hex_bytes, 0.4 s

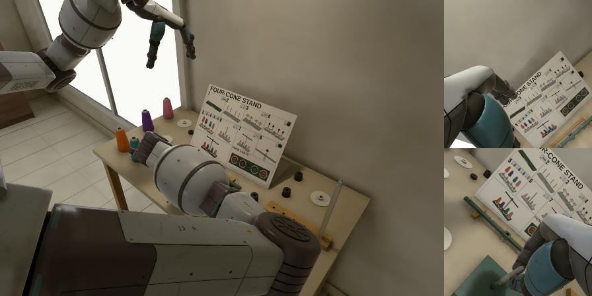R -107 685 711, 15 99 1, 53 -9 84, 0, tips 22 47 153, 25 71 155, 9 56 78. L -151 308 846, 0 100 0, -79 0 -61, 119, tips 21 14 152, 30 -130 154, 6 -130 154. Base. Camera 789, 1 61 79, 100 -1 0

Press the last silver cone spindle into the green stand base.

8197EC8717EF7E87E6FFE800800800800800800800800800800800800800800800000800800800800800800800800800800800800
